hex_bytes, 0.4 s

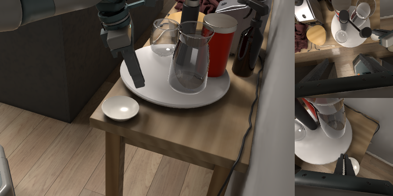R 17 510 721, 34 94 1, 2 0 -100, 6. L -2 314 983, 0 100 0, -33 0 -94, 128. Camera 587, 5 62 79, 100 -7 0

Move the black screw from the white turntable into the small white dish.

5D694F90D80D815805FFF7FF8057FE800800800000
